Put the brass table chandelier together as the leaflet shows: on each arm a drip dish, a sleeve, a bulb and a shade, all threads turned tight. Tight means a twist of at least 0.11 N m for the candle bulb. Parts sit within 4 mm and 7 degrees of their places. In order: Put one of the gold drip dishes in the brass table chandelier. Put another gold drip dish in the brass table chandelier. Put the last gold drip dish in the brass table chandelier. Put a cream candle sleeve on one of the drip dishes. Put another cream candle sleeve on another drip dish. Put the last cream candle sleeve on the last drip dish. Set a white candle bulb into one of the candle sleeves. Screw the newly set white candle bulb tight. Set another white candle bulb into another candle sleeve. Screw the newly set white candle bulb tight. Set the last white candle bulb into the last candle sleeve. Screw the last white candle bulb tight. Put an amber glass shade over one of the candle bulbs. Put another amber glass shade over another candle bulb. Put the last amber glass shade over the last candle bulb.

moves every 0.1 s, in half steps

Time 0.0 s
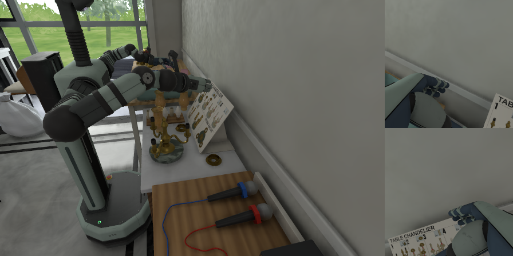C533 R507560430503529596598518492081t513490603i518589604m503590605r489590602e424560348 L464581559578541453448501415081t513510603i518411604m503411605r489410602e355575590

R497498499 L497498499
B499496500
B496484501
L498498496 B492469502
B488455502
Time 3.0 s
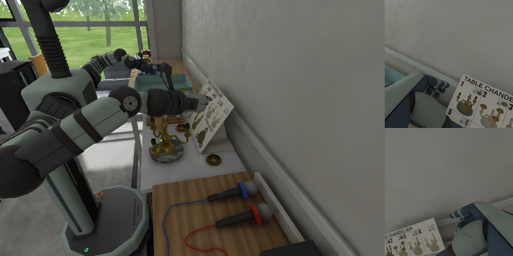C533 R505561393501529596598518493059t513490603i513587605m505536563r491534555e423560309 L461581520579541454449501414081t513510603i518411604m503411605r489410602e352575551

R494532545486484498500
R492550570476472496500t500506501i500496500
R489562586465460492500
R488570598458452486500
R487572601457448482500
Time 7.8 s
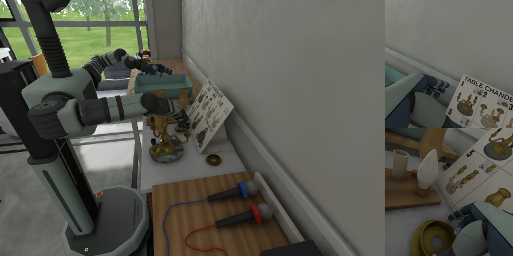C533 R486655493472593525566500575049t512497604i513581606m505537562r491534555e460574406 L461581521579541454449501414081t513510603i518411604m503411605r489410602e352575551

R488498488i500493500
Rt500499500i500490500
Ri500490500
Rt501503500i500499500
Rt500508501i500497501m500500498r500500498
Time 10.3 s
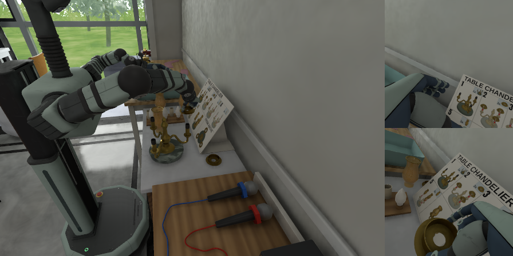C533 R497610464472593525566500575037t512504605i513571606m505538552r491535548e460543377 L462582521579541454449501414081t513510603i518411604m503411605r489410602e352575551

R530498422
R521498446
R511498471
hold
hold
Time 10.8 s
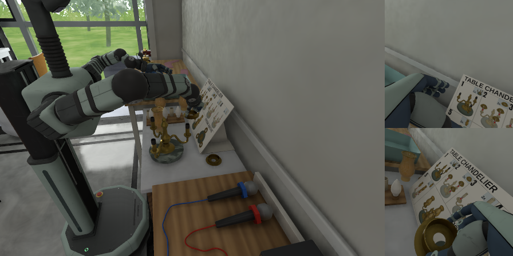C533 R502610455472593525566500575037t512504605i513571606m505538552r491535548e460543368 L461581521579541454449501414081t513510603i518411604m503411605r489410602e351575551

hold
R488500475t502514500i500487499r500501499
R479504450499500498500
R476510443
R481516454497498499500
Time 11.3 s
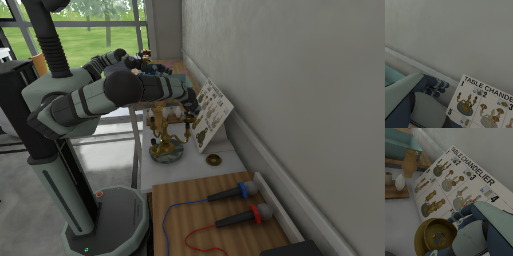C533 R498611446472593524566500575037t514504605i512571606m505538552r491536547e458542361 L461581520579541454449501414081t513510603i518411604m503411605r489410602e351575551

R488520475498498501500
R496520491
R497518499
R497514499
Rt500513500
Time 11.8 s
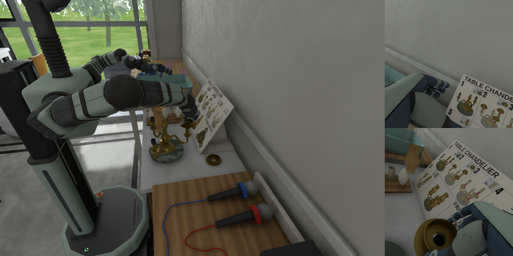C533 R497616444472593523565501576037t514504605i512570606m505538552r491536547e459544359 L462582521579541454449501414081t513510603i518411604m503411605r489410602e351575551

R498502496
hold
R499498498
R499500498t499514499i502487499
R499520498
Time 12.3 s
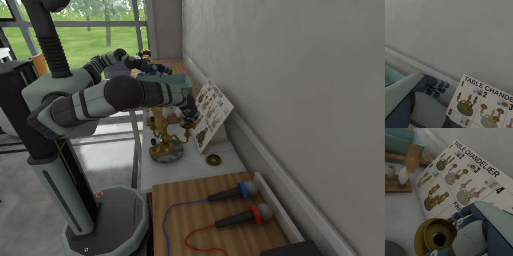C533 R497617444472593523565501576038t513504605i512570606m505538552r491536547e459544359 L461581521579541454449501414081t513510603i518411604m503411605r489410602e351575551

R499542498
R499554498
R499552498e515538504
R499542498
R499528498
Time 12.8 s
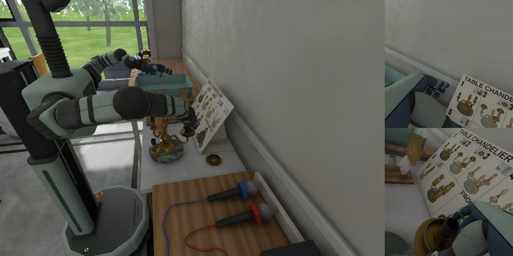C533 R497630444472593523565501576038t512504605i513570606m505538552r491536547e462551360 L462581521579541454449501414081t513510603i518411604m503411605r489410602e351575551

R499514498
hold
hold
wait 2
Rt501511500i500491499
R499498498500502500500t500504500i500497500
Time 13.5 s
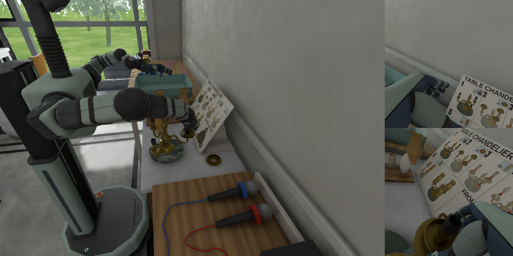C533 R497631444472593523565501576038t512504605i513570605m505538552r491536547e462552360 L461581521579541454449501414081t513510603i518411604m503411605r489410602e351575551

Rt500499500i500501500
R499494498
R502474495t500499500i500501500
R507452490i500501500
R512446483503504501500t500497500i500503500
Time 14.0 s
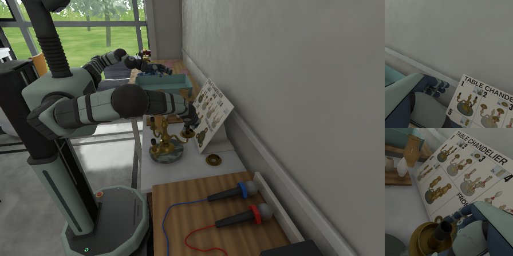C533 R499625443472593524566501575041t512501604i513572606m505538552r491536547e461550359 L462582521579541454449501414081t513510603i518411604m503411605r489410602e351575551

R520458476503510503500t500499500i500504500m500499504r500499504
R532486463505520506500t501496500i500507500m500500505
R545510450511530510500t501496500i500507500m500501506r500499504
R561522432519548513500t501497500m500500505r500499504
R573520416525564515500t500499500m500500504r500499504
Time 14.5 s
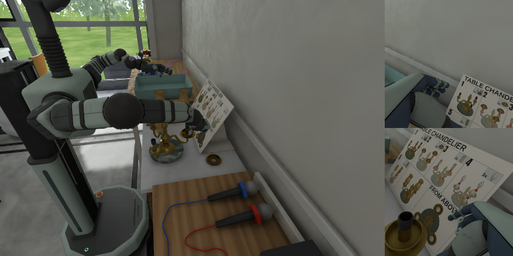C533 R511624431474587542585500553050t513496604i513581606m505537559r491535552e459552350 L462582521579541454449501414081t513510603i518411604m503411605r489410602e351575551

R571526415528568513500t500501500m500499503r500499504
R562540425528566509500m500499502
R554560436528562507500
R546574446526558504500m500500501
R533570461520544500500e498566486
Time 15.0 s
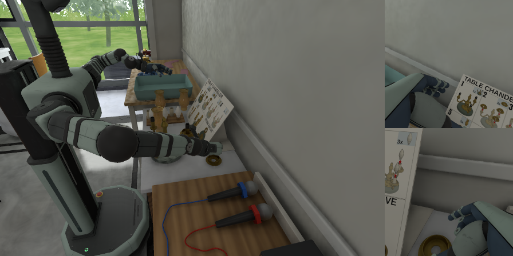C533 R526638415500572569600500500049t513498604i513581606m505537562r491534555e457567339 L462581521579541454449501414081t513510603i518411604m503411605r489410602e351575551

R520552476513528499500
R508526488506514499500
hold
hold
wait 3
R500498500
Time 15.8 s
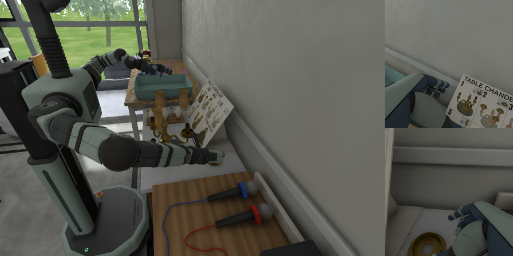C533 R528643413507569572600500491049t513498604i513581606m505537562r491534555e457573338 L462581521579541454449501414081t513510603i518411604m503411605r489410602e352575551

R499498503
hold
hold
hold
R500508509
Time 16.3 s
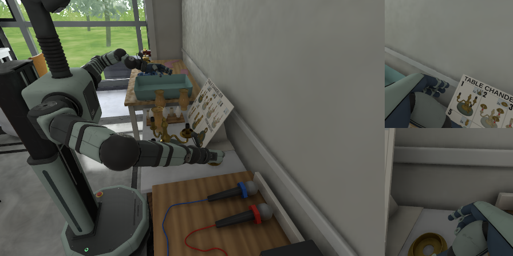C533 R529643413507569572600500491049t513498604i513581606m505537562r491534555e457573338 L461581521579541454449501414081t513510603i518411604m503411605r489410602e352575551

R500518520
R500526524
R501532522
R500540520
R499544518
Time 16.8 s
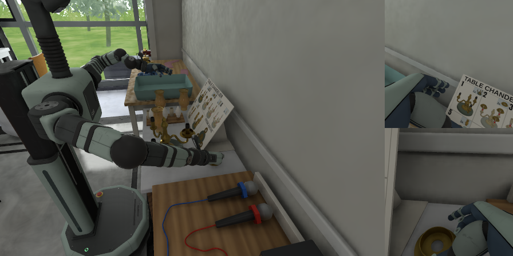C533 R529650419506569572600500491049t513498604i513581606m505537562r491534555e460578344 L462581521579541454449501414081t513510603i518411604m503411605r489410602e352575551

R500536513
R501526511
R500514504
hold
hold
hold
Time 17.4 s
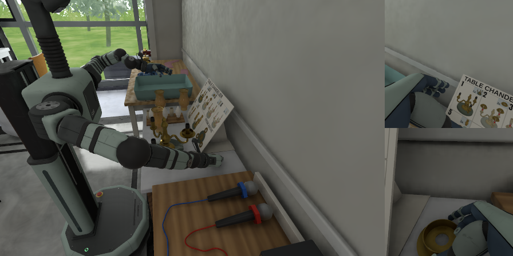C533 R529656421506569572600500491049t513498604i513581606m505537562r491534555e461582348 L461581521579541454449501414081t513510603i518411604m503411605r489410602e351575551

hold
Rt500502500i500499500
Rt500506500i500496500
Rt500509500i500492500
Rt500511500i500490500
Rt500505500i500491500
Rt499500500i500501500
Rt500505500i500496500m500500499
Rt500512500i500490500m500500497r500500497
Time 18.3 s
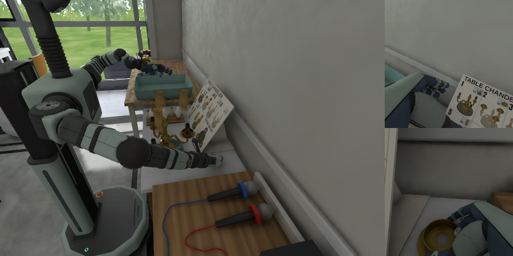C533 R529656421506569572600500491037t512505604i513574606m505537562r491534555e461582348 L461581521579541454449501414081t513510603i518411604m503411605r489410602e352575551

Rt501515499i500486499
R499494498m500500497
R499478498t501515499i501485499m500500497r500500498
R497456499r500500498
R496438495m500500497r500500498
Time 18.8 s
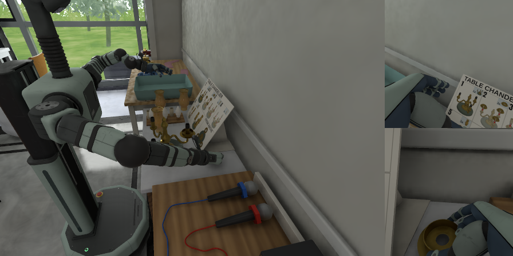C533 R529651421507569572600500491036t512507605i512573605m505537557r491534551e461579346 L462581521579541454449501414081t513510603i518411604m503411605r489410602e352575551

R492426493r500500498
R485410481e482454460
R475392470m500500498r500501498
R467386458
R461386454500498500500
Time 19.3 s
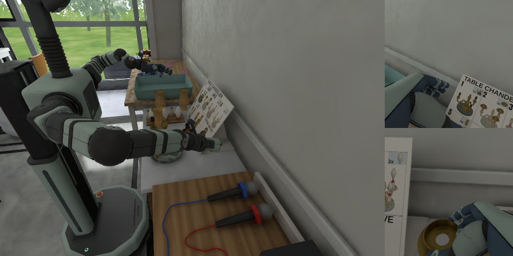C533 R524626414507569572600500490036t512507605i512573605m505537554r491535549e454566334 L461581521579541454449501414081t513510603i518411604m503411605r489410602e351575551

R450394455500492500500m500501498r500501498
R441404459500486500500
R429426465500476500500
R419446471500466500500
R403470481500458500500
